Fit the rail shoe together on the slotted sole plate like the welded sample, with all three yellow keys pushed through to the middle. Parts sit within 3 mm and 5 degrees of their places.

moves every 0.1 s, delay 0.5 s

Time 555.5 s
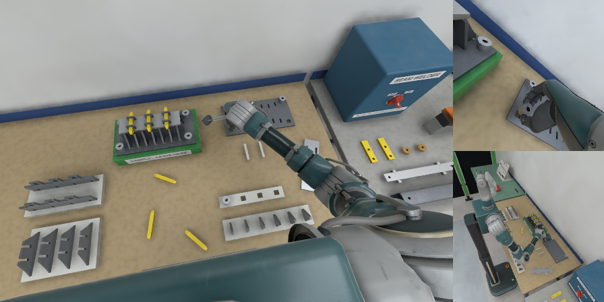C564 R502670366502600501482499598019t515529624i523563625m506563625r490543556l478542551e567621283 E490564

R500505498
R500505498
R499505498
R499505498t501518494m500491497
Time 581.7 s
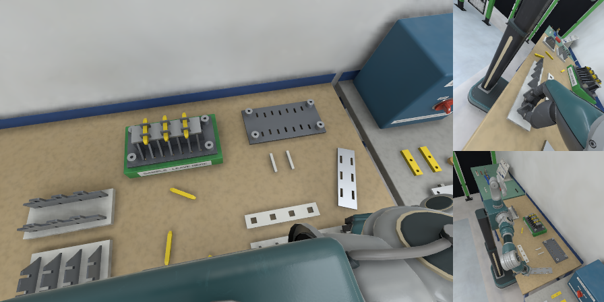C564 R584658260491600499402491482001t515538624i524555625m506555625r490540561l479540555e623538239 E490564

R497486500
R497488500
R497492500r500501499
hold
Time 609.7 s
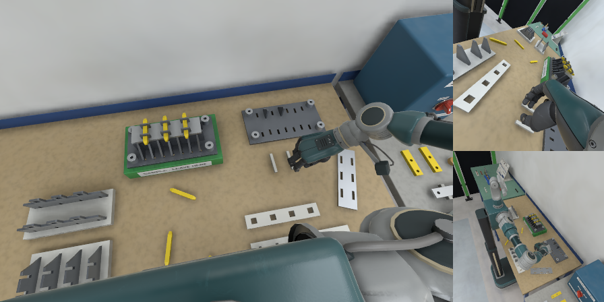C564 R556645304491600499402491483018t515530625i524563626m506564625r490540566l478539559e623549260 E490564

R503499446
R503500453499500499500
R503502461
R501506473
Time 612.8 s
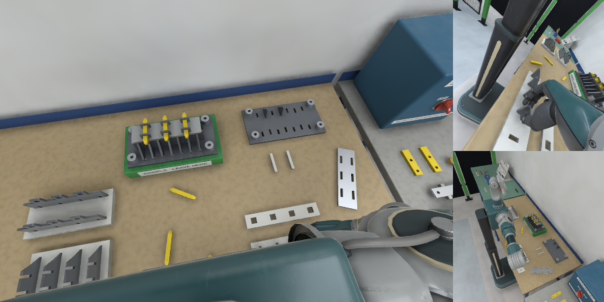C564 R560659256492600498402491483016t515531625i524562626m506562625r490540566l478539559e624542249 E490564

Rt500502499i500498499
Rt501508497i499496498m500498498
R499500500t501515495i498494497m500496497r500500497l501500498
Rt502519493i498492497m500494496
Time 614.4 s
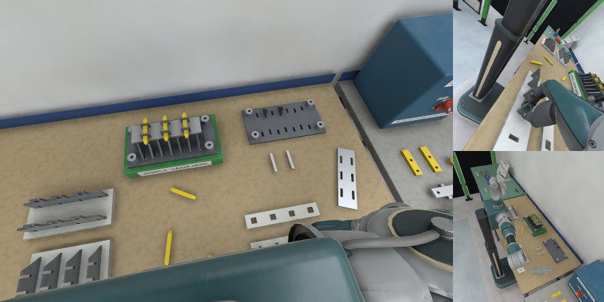C564 R560659256492600498402491483001t515538625i524554626m507554625r490540559l478541553e624542248 E490564

R497492500
hold
hold
hold
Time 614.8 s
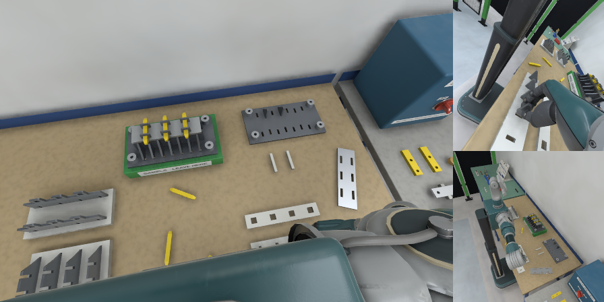C564 R559654256492600498402491483001t515538625i524553626m506555626r490541557l478542551e624538245 E490564

R499494503
R499489508
R499488518
R500491530501500500500
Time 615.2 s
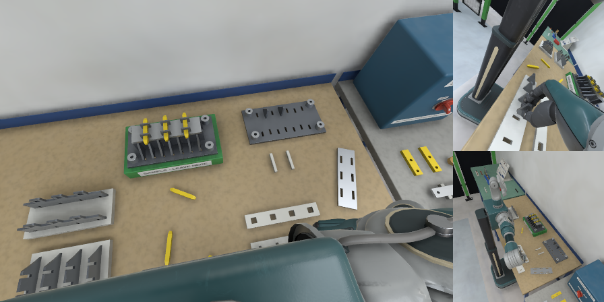C564 R559652255492600498402491483001t515538625i524553626m506555626r490542556l478542551e623537244 E490564

R501495543
R501498551
R500500556500500501500
R500500557
R500500557
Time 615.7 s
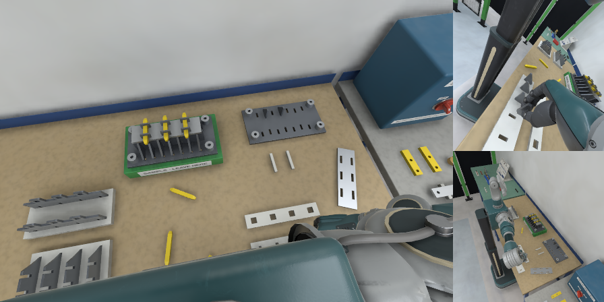C564 R559648260492600498402492483001t515538625i524553626m506555626r490542556l478542551e623535244 E490564

R501500557501501500500
R501500557
R501500556
R501500556
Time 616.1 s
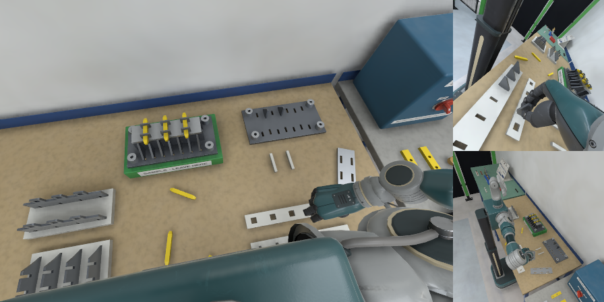C564 R560647281491600499402491482001t515538625i524553626m506555626r490542556l478542551e624542251 E490564

R502501555501500501500
R501500555
R501500555
R501500555t503517494m499492496r500501500e483518538
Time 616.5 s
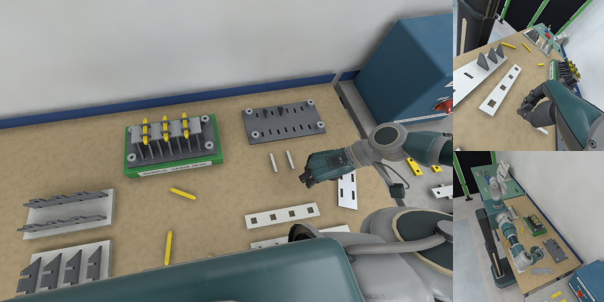C564 R561648304491600499402491483001t515538625i524553626m506555626r490542556l478542551e623551262 E490564

R502500555
R502500555
R502501554
R501500553501500500500
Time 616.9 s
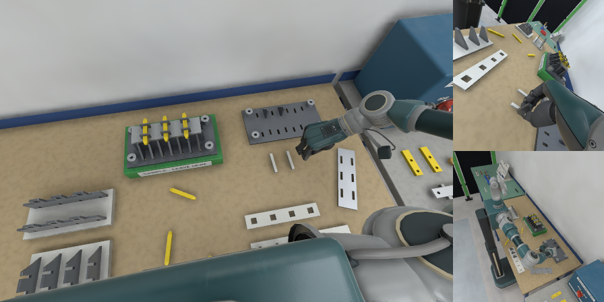C564 R562648327490599499402490482001t515538625i524553626m506555626r490542556l478542551e618560275 E490564

R501500551
R501502544e463513538
R501504535
R501507523
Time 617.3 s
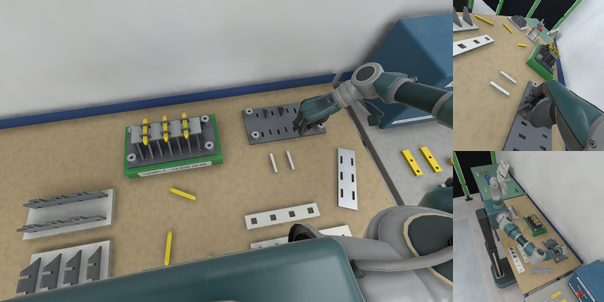C564 R563648349490599500402490482001t515538625i524553626m506554625r490543556l478542551e609567290 E490564

R500508512
R500506503
hold
hold
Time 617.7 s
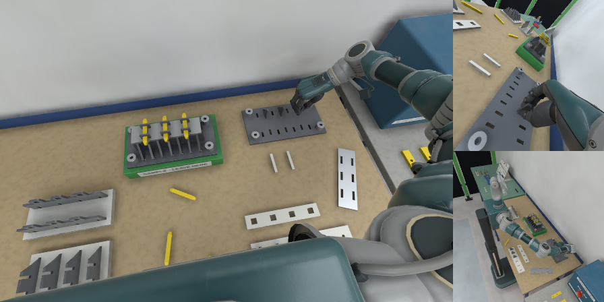C564 R563649370489599500402489482001t515538625i524553626m506554625r490543556l478542551e595573304 E490564

hold
hold
hold
hold
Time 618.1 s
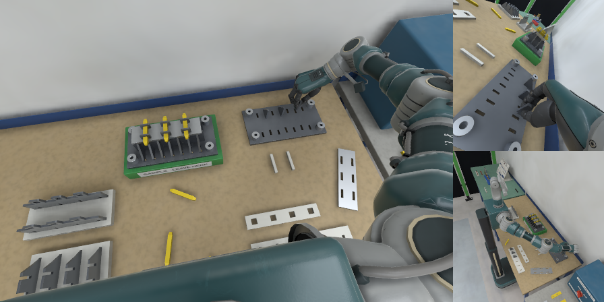C564 R564651375490599500402490482001t515538625i525553626m506554625r490543556l478542551e590575308 E490564

R499497497
hold
hold
R499499498
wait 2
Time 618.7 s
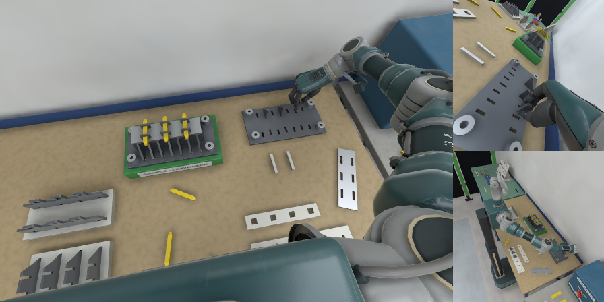C564 R564651375490599501402490482001t515538625i525553626m506554625r490543556l478542551e590575308 E490564

R499499497501500500500
R500501496505501501500
R502503496508501501500
R503504495509501501500
R502504496509500501500
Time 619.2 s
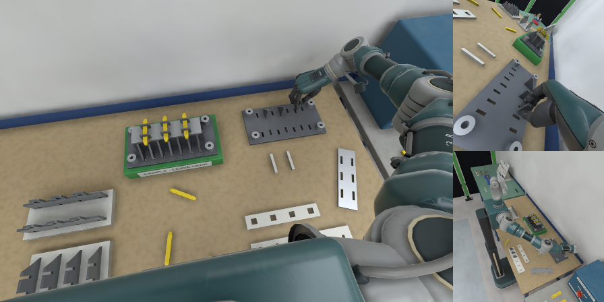C564 R564651375490599501402490482001t515538625i524553626m506554625r490543556l478542551e591575307 E490564

R501504496509501501500
R500504497507501501500
R499503497
R498502498
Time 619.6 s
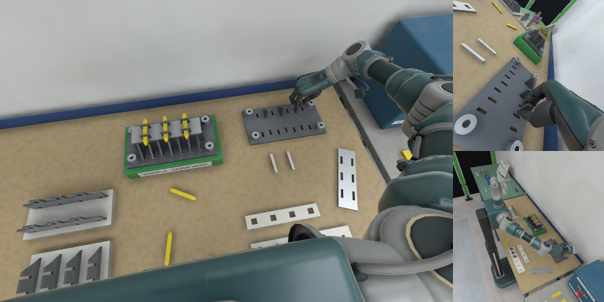C564 R564652374489599508402490482001t515538625i524553626m506554625r490543556l478542551e594575304 E490564

R497501497
R498501497497500499500
R499500498494500499500
R498501502489500498500
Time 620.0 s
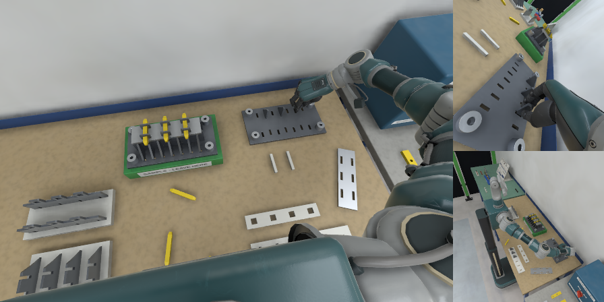C564 R565655374487597518402491482001t515538625i525553626m506554625r490543556l478542551e599575299 E490564

R498503504485500498500
R498504503487500498500
R498505500493500498500
R499504498
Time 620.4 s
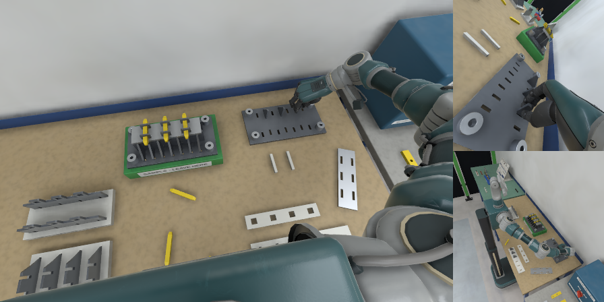C564 R565656373488598515402491482001t515538625i524553626m506554625r490543556l478542551e598576301 E490564

hold
hold
hold
R499499498
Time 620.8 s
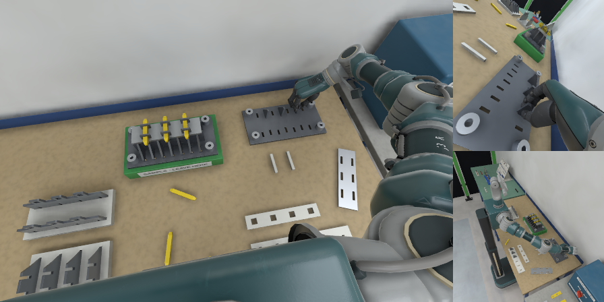C564 R565657374491600499402491484001t515538625i524553626m506554625r490543556l478542551e587579308 E490564

hold
hold
hold
R499498498
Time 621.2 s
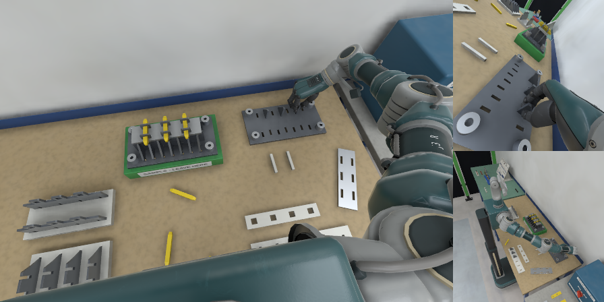C564 R565657375491600499402491484001t515538625i524553626m506554625r490543556l478542551e586579309 E490564

hold
hold
hold
Rt504517494m500493496
R499499498t502508498i499496499m500497499
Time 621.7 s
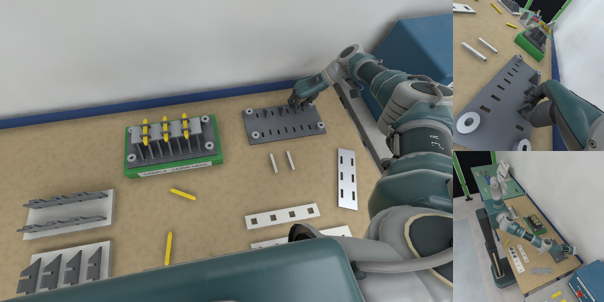C564 R565657375491600499402491484001t515538625i524553626m506554625r490543556l478542551e586579309 E490564

Rt499500500i500501500m499500500
Rt500499500m499501500
Rt500499500i500502500m500502500
Rt500498500i500502500m500502500
Rt500497500i500503500m500503500
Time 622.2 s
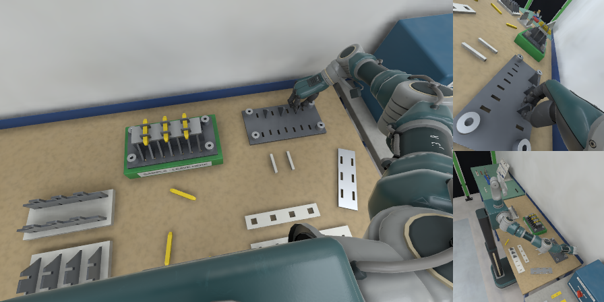C564 R565657375491600499402491484001t515538625i525554626m506554625r490543556l478542551e586579309 E490564

Rt500494500i500507500m500506500r500499504l500500502
Rt500496500i499506500l501498505
Rr500497504l500499503
Rr500499505l501498505
Rt500501500m501500500r500499505
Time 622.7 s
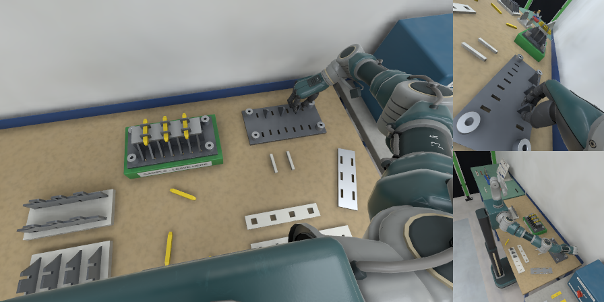C564 R565657375491600499402491484007t515535625i525556626m506557626r490543556l478542551e586579309 E490564

hold
R499495498r500500502l500500502
R498490498r500500501
R499482497r500500501
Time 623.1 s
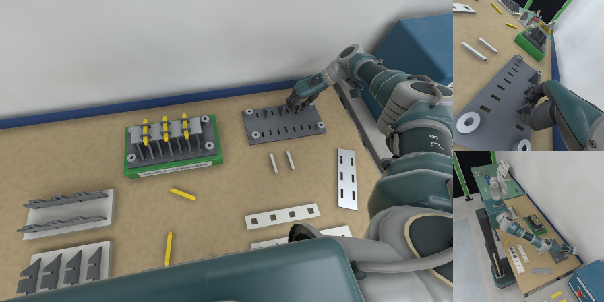C564 R565657375491600499402491484017t515531625i524562626m506562626r490540561l478540555e586579309 E490564

R499474496
R502473487500500498500
R504478473500500496500
R507487462501499495500
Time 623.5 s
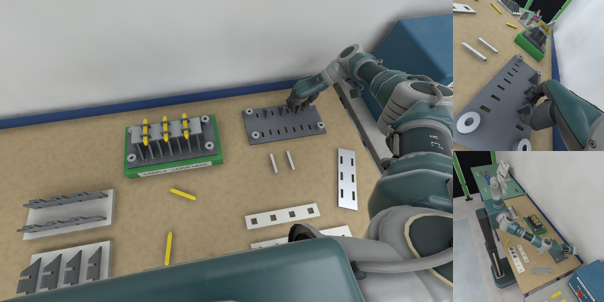C564 R565656375491600499402491484016t515531625i524563626m507562626r490540565l479539559e588578308 E490564

R507494460501499495500e531483469
R505502467501500496500
R503507479
R501507489
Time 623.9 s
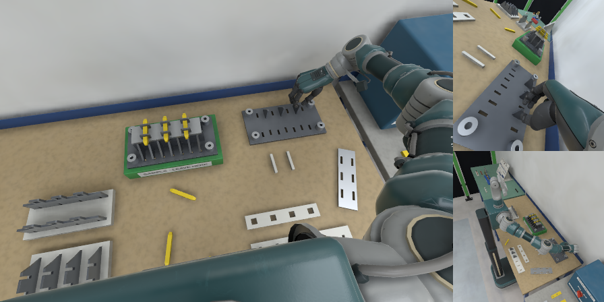C564 R565648371493600499402493484016t515532625i524563626m507562625r490540566l478539559e598572302 E490564

hold
hold
hold
B499501500
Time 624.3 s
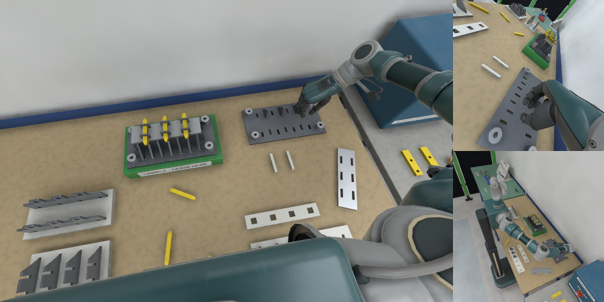C564 R568646359499600500401499483016t515532625i524563626m507562625r490540566l478539559e607567293 E490564

B494506500
B486514500
B476525500
B467534500
